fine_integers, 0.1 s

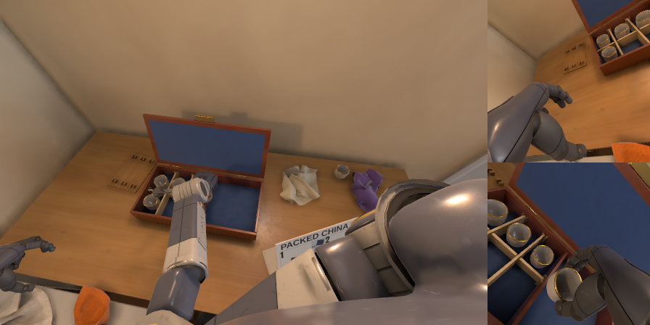R 461 9 924, -1 0 -100, 95 -32 -1, 49, tips 13 14 124, 24 78 125, 6 78 126, -10 43 56, -22 42 51. L 346 453 1002, 0 0 -100, -98 20 0, 72, tips 15 -3 124, 24 -90 126, 7 -91 125, -10 -40 66, -21 -39 59. Base. Head -19 53. Camera 102 -21 1554, 57 -20 -80, -32 -95 0
46094,875,92398,-25524,-18264,135,4931,1332,1364,12423,2387,7796,12521,619,7794,12560,-1030,4269,5567,-2196,4180,5090,34585,45263,100193,-19855,24346,22,7248,1476,-301,12440,2412,-9004,12551,655,-9095,12497,-976,-4007,6584,-2150,-3880,5940,0,0,0,-3303,9274

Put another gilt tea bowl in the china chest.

47373,5035,92331,-25001,-18898,48,3440,1373,2853,12230,2351,7037,12423,601,6996,12400,-1043,4296,5532,-2123,4102,5140,34593,45252,100170,-19857,24350,28,7236,1483,-312,12439,2406,-8937,12548,649,-9066,12499,-982,-4011,6587,-2128,-3876,5946,4,-5,4,-3300,9274
